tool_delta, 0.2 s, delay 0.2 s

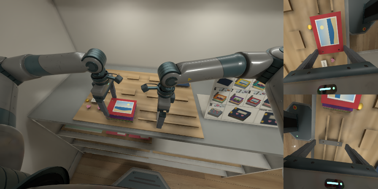R 96 481 302, 0 100 1, 15 -1 99, 128. L -169 455 348, 0 100 0, -15 0 -99, 109. Base. Head 9 47. Camera 529, 0 73 68, 100 0 0

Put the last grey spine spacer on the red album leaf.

R500500516500500500475 L496501518500500500491 B500500500
